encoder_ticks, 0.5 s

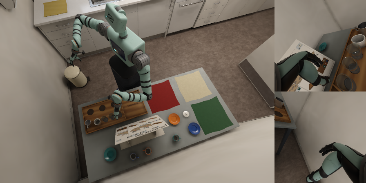R joints 30 84 -34 134 73 -80 87, 399 -293 1061, 0 1 -100, 100 0 0, 72, tips 13 -3 105, 18 81 105, 3 82 106. L joints 13 36 -2 126 64 -142 111, 409 361 1020, 1 0 -100, -74 -68 0, 41, tips 13 -13 105, 18 -67 106, 3 -67 106. Torso joints 355. Base. Camera 431 667 2066, -25 -31 -92, -75 66 -2
2392,3001,1659,3576,2876,1133,3032,72,13,-3,105,18,81,105,3,82,106,2197,2457,2025,3479,2779,435,3305,41,13,-13,105,18,-67,106,3,-67,106,355,0,0,2048

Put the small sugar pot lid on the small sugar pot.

2393,2999,1658,3575,2876,1132,3032,72,13,-3,105,18,81,105,3,82,106,1933,2534,2182,3614,2760,643,3138,40,13,-12,105,18,-65,106,3,-65,106,355,0,0,2048
